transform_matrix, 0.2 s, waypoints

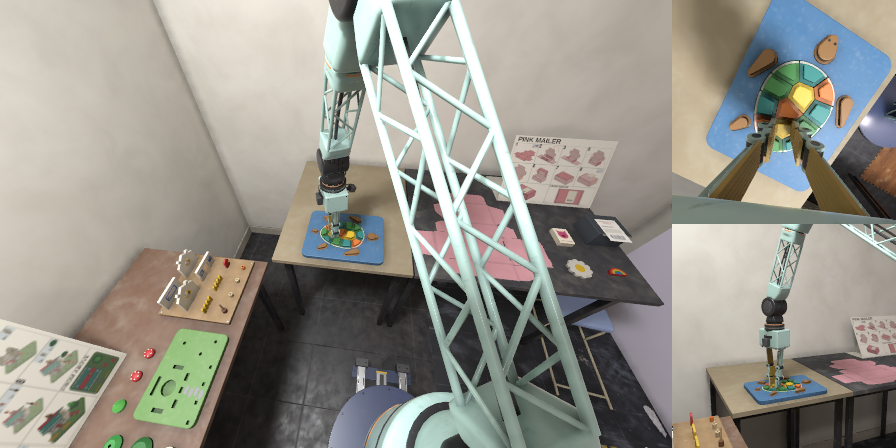R 685 316 809, 0 0 -100, -93 -38 0, 27. Base. Camera 57 220 1582, 65 9 -76, 14 -99 0
matrix: 0.376 -0.927 -0.002 0.685 -0.927 -0.376 -0.001 0.316 0.001 0.002 -1.000 0.809; gripper: 0.027
base: 0.000 0.000 0.000

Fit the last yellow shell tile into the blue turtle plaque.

matrix: 0.376 -0.927 -0.001 0.684 -0.927 -0.376 -0.001 0.316 0.000 0.002 -1.000 0.806; gripper: 0.025
